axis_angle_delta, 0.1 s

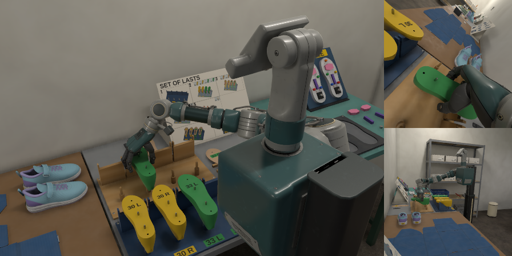R 620 68 94, 0 -1 -100, 13 99 -1, 70, tips 15 4 125, 23 89 126, 6 89 125, -10 40 66, -22 39 59. Base. Camera -324 462 880, 71 -46 -53, -56 -83 -3

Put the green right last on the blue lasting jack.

position: 0.0 0.0 0.1; gripper: 6.2; thumb: 0.0 0.4 0.0; index: 0.0 -0.3 0.0; middle: 0.0 -0.5 0.0; ring: 0.0 0.0 -0.1; little: 0.0 0.0 0.0
base: 0.0 0.0 0.0
